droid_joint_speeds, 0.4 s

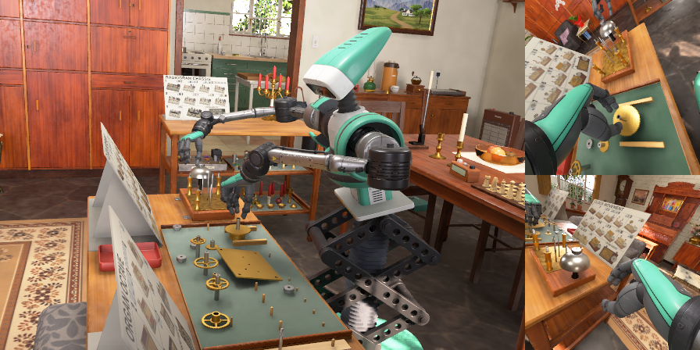R joints 104 71 -99 79 153 -55 -55, 591 -296 97, -6 52 -85, 71 62 33, 36, tips 15 21 124, 24 72 125, 7 72 126, -10 41 66, -21 40 59. L joints -35 98 48 127 104 -49 -20, 453 211 89, 0 0 -100, -53 85 0, 27, tips 15 -26 124, 24 -68 126, 7 -68 126, -10 -40 66, -22 -40 59. Torso joints 131. Base. Camera 594 1579 595, -14 -95 -27, -99 12 8

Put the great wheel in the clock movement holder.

[0.00, 0.00, 0.00, 0.00, 0.00, 0.00, 0.00, 0.63, 0.000, 0.000, 0.000, 0.000, 0.000, 0.000, 0.000, 0.000, 0.000, 0.000, 0.000, 0.000, 0.000, 0.000, 0.000, -0.05, 0.02, -0.05, -0.01, -0.04, 0.08, 0.00, 0.72, 0.000, 0.000, 0.000, 0.000, 0.000, 0.000, 0.000, 0.000, 0.000, 0.000, 0.000, 0.000, 0.000, 0.000, 0.000, 0.000, 0.000, 0.000, 0.000]
